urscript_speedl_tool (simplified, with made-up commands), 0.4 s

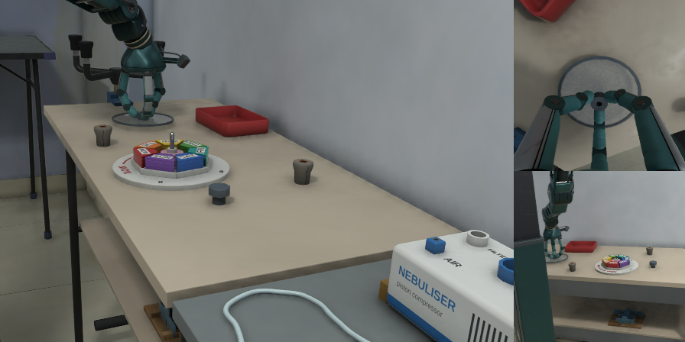R -240 309 1326, 0 100 0, -60 0 -80, 20, tips 0 -18 152, 15 9 152, -16 10 152. Base. Camera 338, 2 31 95, 100 -5 0

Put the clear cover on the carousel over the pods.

speedl(in_tool([0.028, 0.018, -0.176, 0.01, 0.00, 0.33]), a=5)
rq_move(247)
set_thumb([0.000, 0.004, -0.004])
set_index([-0.007, -0.002, -0.005])
set_middle([0.007, -0.005, -0.005])
set_base([0.000, 0.000, 0.000])
